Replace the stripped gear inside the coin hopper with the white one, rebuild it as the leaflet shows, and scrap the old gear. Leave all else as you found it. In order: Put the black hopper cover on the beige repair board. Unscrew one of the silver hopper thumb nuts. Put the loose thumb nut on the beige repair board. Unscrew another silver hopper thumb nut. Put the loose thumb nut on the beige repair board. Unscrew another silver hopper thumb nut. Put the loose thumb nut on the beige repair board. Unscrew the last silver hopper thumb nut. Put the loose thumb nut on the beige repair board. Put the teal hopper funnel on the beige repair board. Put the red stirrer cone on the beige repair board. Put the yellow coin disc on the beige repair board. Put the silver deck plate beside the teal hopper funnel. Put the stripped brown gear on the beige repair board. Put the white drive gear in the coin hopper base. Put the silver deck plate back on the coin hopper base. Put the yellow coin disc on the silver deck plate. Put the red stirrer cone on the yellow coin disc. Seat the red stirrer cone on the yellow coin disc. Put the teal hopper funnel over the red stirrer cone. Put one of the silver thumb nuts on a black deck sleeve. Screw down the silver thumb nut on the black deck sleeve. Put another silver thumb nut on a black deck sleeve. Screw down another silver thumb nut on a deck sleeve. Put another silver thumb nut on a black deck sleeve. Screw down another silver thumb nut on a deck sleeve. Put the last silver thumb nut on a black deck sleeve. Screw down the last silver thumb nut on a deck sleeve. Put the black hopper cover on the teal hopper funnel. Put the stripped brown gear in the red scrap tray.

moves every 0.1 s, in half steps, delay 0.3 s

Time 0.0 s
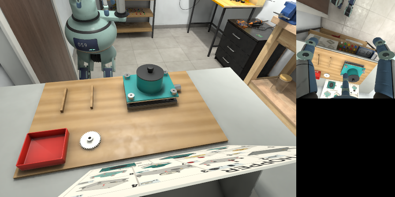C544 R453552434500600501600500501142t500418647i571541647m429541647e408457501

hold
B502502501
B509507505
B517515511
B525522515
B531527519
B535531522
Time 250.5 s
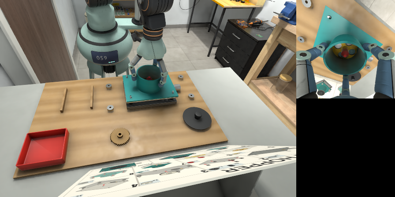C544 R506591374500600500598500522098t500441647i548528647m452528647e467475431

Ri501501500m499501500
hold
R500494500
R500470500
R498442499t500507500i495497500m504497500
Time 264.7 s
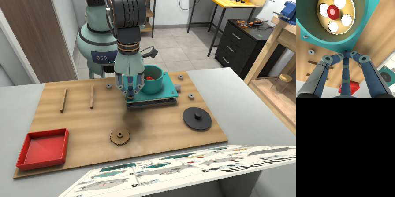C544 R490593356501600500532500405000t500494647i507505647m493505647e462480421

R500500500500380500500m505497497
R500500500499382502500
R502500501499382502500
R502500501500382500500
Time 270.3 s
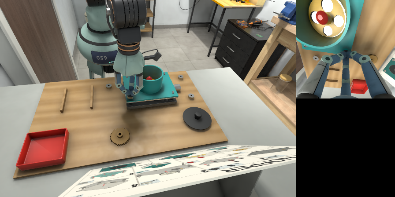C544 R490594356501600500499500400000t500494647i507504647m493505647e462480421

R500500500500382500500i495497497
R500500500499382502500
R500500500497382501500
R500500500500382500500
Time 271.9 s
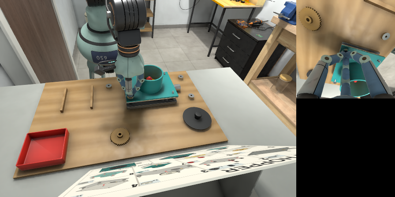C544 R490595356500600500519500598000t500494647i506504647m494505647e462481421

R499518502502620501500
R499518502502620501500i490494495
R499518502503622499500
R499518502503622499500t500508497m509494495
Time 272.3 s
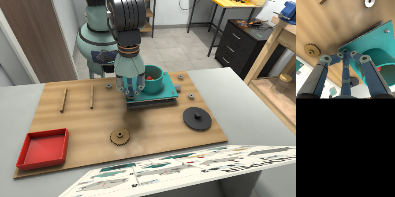C544 R490595356501600500582500558000t500494646i506504646m494505646e462481421

R499518502503620499500
R499518502503620499500
R501518503502620501500
R502518501502620501500
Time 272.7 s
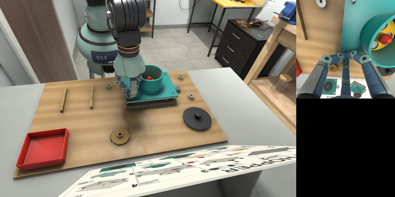C544 R490595356501600500592499461000t500495646i506505646m494505646e462481421

R502518501503620499500
R499518502501622498500
R502518501501620498500
R502518501503622499500
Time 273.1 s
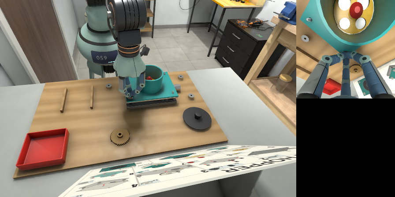C544 R490595356500600500528500404000t500495646i506505647m494505646e462481420

R502518501503620499500
R502518501502620501500
R502518501502620501500
R500518500501620498500
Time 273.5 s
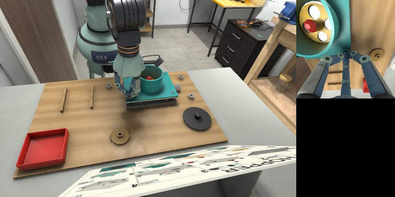C544 R490595356501600500442500418000t500495646i506505647m494505646e462481421

R500518500501620498500
R502518501503620499500
R502518501502620501500
R502518501502620501500
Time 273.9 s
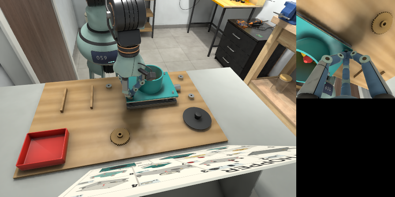C544 R490595356501600500402501482000t500495647i506505647m494505646e462481421

R499518502503612499500
R499518502501572498500
R502518501500526500500
hold
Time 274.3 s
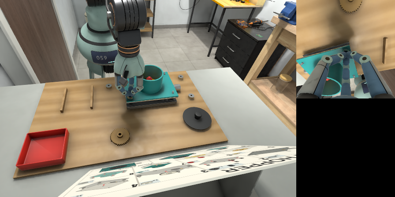C544 R490595356501600500431500572000t500495647i506504646m494505646e462481421

R502518501502502501500
R500514500502492501500
R500496500502452501500
R499478502502408501500
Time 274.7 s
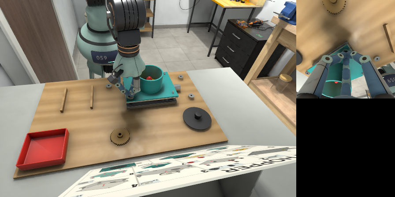C544 R490595356501600500439501580000t500495647i506505646m494505646e462481421

R500478500500386500500t500508496
R500492500498380499500
R500502500497382501500
R500504500499380502500
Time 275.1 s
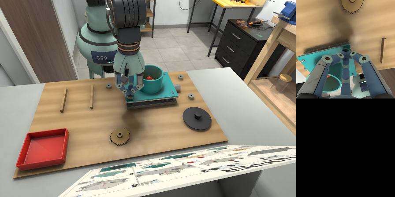C544 R490592356500600501406500533000t500494647i506504647m494505647e462480422

R500504500500380500500
R500506500500380500500
R500506500500382500500t500505498i494495497m506496497
R500504500499382502500i494496497m505496497
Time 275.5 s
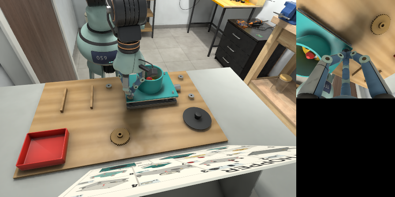C544 R490593356500600500415501447000t500494647i506504647m494505647e462480422

R500504500499382502500t500504498i495496497
R500504500500382500500
R500504500500382500500i495497497
R500504500500382500500m505497497
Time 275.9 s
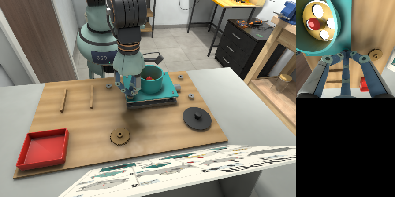C544 R490593356500600500477500403000t500494647i506505647m493505647e462480421

R502502501500382500500
R500500500499384502500
R500500500497382501500
R500502500500380500500
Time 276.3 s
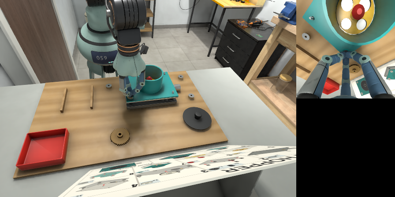C544 R490594356501600501570500428000t500494647i507505647m493505647e462480421

R500500500500382500500
R500500500499382502500
R499500502497380501500
R499502502500396500500
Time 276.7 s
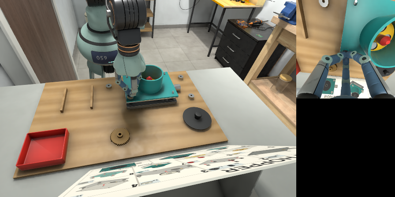C544 R490594356501600501600499509000t500494647i507505647m493505647e462480421

R500512500500480500500t500504497
R501522498500570500500
R500518500500610500500
R500518500503620499500t500507496i491495495m508495495
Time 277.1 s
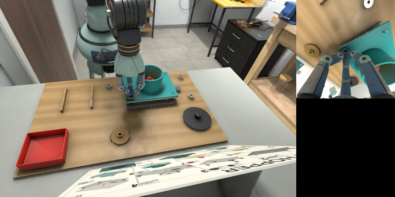C544 R490595356500600500578499563000t500494647i507504647m493505647e462481421

R500518500503622499500i490495495m509494495
R500518500502620501500t500508497
R500518500502620501500t500507497i492495496m507495496
R500518500501618498500
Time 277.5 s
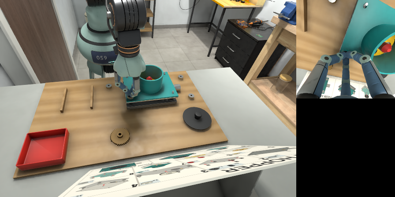C544 R490595356501600500599499483000t500494646i506504646m494505646e462481420

R500518500501620498500t500507497i491494496
R500518500503622499500
R499520502503622499500m508494496
R499520502502622501500t500508497i490494495m509493495
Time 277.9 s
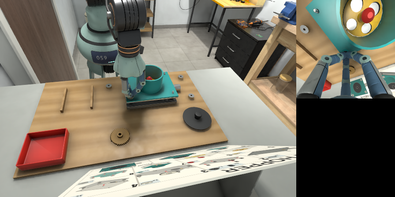C544 R490595356501600500558499419000t500494646i506504646m494505646e462481421

R499522502502622501500
R499524502503620499500
R499526502503622499500
R499526502503618499500
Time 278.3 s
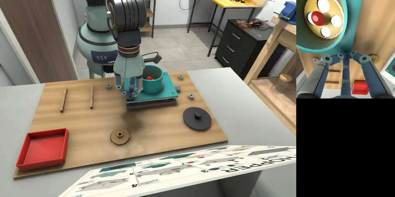C544 R490595356500600500462500407000t500495647i507504647m494506647e462481421

R499526502502618501500
R501526503504620501500
R501526503503620499500
R501526503503622499500
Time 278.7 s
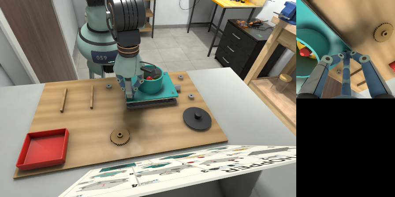C544 R490595356501600499404500471000t500495647i507503647m495507646e462481421

R501526503503622499500
R501526504504612499500
R500526506504572499500
R499526504504528501500
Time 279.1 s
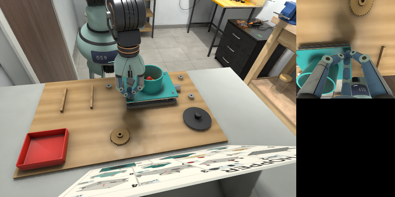C544 R490595355501600499417501556000t500495647i508502647m496506646e462481421

R499526504
R499526504502502501500
hold
hold
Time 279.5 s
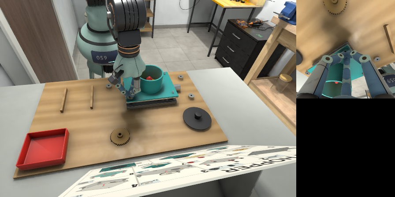C544 R490595355501600499439501579000t500495647i507503647m496506646e462481420

R499510504
R498492506504500501500
R493472508502490501500t500501498i495499497m501496497
R488458511500474500500t500489499i506504499m491503499
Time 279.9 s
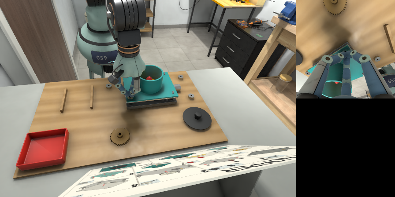C544 R490595355501600499439501579000t500495647i507503647m496506646e462481421

R473468525500444500500t500482499i514509499m484507500
R460486537500416500500t500483500i514509500
R453496546499404502500m490505501
R453500546499402502500
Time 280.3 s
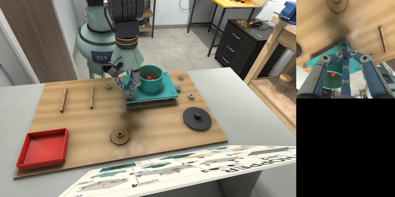C544 R487589359501600500423500564013t500484646i512507646m488507646e460476425

R453502546501400503500
R454506544502402501500
R454514544500400500500
R457524541499400502500
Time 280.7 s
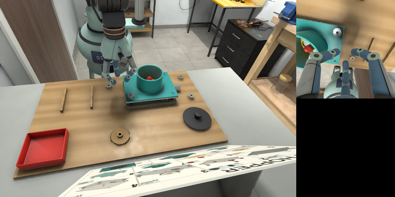C544 R477588369500600500400500496035t500474647i522513646m478512647e455470433

R463536534499400502500
R473548525500408500500
R484554516502438501500
R493554508501468503500
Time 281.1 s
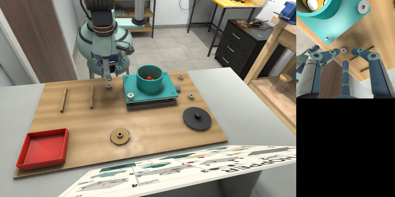C544 R469592377500600500424500435035t500474647i522513646m478512647e452468436

R497534503499488502500
hold
hold
R500516500
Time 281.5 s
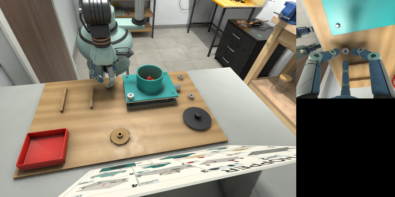C544 R465603380500600501455500411035t500474647i522513646m478512647e452471431

R500530500
R500530500
R500520500
hold
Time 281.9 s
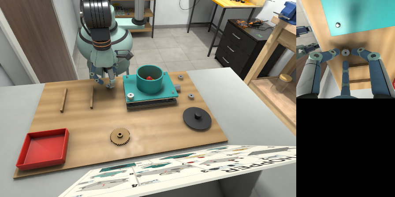C544 R465607380500600500455500411035t500474647i522513646m478512647e453472429

R500502500
Rt500505500i496498500m504498500
hold
Rt500505500i496498500m504498500
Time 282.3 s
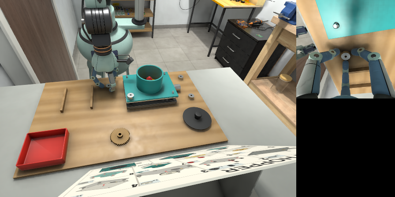C544 R465609380500600500455500411035t500474647i522513646m478512647e453474427

Rt500505500i496497500m505497500
Rt500505500i496497500
Rt500505500i496497500m505497500
Rt500501499i499499499m502499499
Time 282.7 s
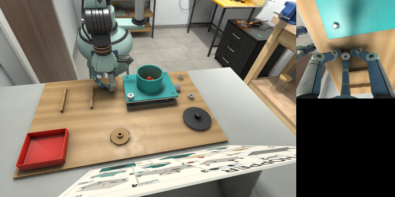C544 R465609380500600500455500411024t500481647i517510647m483510647e453474427

Rt500505497i494497496m507496496
Rt500509495i489494493m512493493
Rt500511495i486492493m514492492
Rm513493493
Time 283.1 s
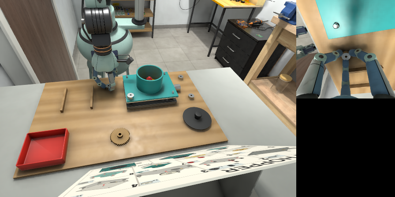C544 R465609380500600500455500411020t500483646i516509646m485509647e453474427

hold
hold
R500488500
R500474500
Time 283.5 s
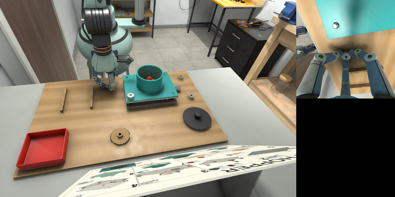C544 R465609380500600500455500411018t500484646i515509646m485508646e453474427

R502458501500492500500
R504448501500478500500
R504446501500450500500
R506450502500422500500
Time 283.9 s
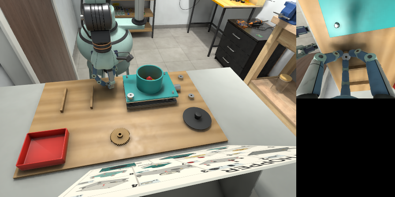C544 R466604380500600500457500410018t500484646i515509646m485508646e452471431

R510452501500410500500
R514456503500408500500
R522460505499408502500
R527466507499408502500
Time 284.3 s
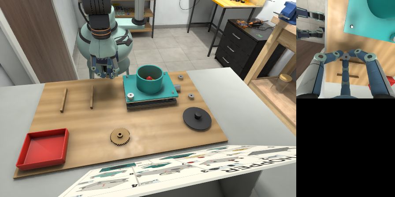C544 R467594380501600500498500400018t500484646i515509646m485508646e451467437

R537476510502406501500
R543486510500406500500
R545496511500408500500
R545504511500410500500
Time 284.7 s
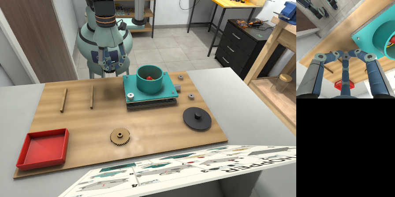C544 R472586381500600500563500423018t500484646i515509646m485508646e451465443

R537514508500426500500
R527520507500444500500
R513516504500470500500t500509496i487492493m513494493
hold
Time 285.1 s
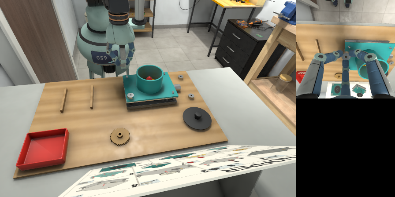C544 R482586384500600500599500485018t500484646i515509646m485508646e454465443

R500500500
hold
hold
R498504499
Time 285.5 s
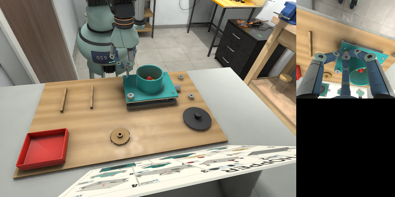C544 R484588384500600500600500499018t500484646i515509646m486508646e455466442

R499508497500498500500
R499510497
R499512497
R499512497
R498510499
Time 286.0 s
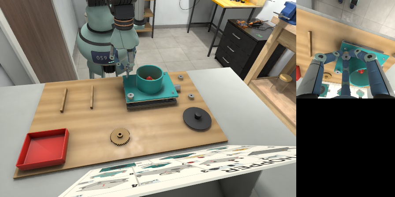C544 R484589384500600501600500499018t500484646i515509646m486508646e455466441

R500510500
R500510500
R500510500
R500510500
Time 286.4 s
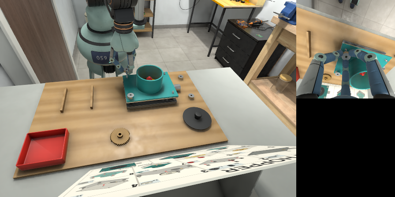C544 R484592384500600501600500499018t500484646i515509646m486508646e456467439

R500510500
R500508500
R500510500
R500510500
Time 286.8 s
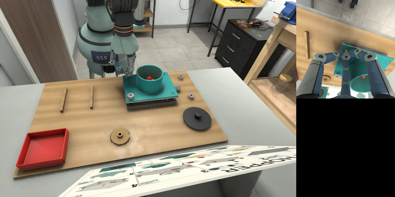C544 R484594384500600500600500499018t500484646i515509646m486508646e457468438

R500510500m513495494
R500508500
R500510500
R500510500
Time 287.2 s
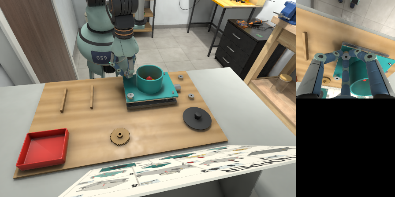C544 R484596384500600501600500499018t500484646i516509646m486508646e457469436

hold
hold
R501504498500546500500i487493493m511494494
R501504498500594500500t500508496i488494494m510495495
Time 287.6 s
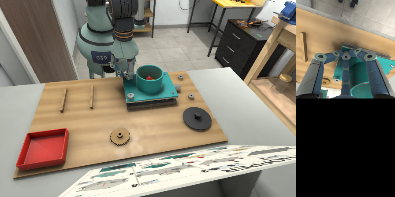C544 R484598384500600501600500499018t500484646i516508646m486509646e458469435

R503504499500612500500t500507497i488496495m508495496
R503504499501604498500t500505498i491497497m506496498
R501502498501566498500t500502499i497499499m502499499
R501502498500526500500t500499500i501501500m499501500
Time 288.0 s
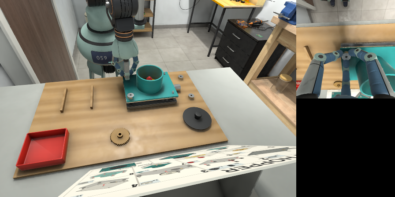C544 R483598384500600500590500457018t500483646i516507646m487509646e458469435

Rt500498500i503502500m498502500
Rt500496500i504503500m496503500
Rt500495500i504504500m494503500
Rt500495500i502503500m495502500
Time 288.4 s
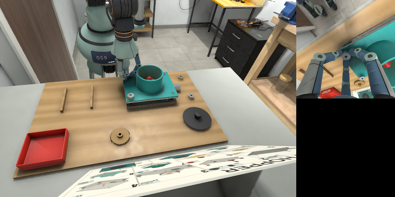C544 R484598384500600500566500425022t500481646i518508646m485510646e458469435

Rt500497500
R500498500t500499500
R500488500
R500476500500498500500t500504500i496499500m503497500
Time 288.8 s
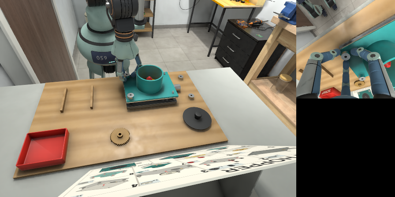C544 R484598384500600500566500425032t500475646i521511646m480513646e458469435

R499470502500484500500
R500472500500466500500t500504500i496498500
R502478501500434500500t500504500i496498500m503498500
R502484501499404502500t500504500i497498500m503498500
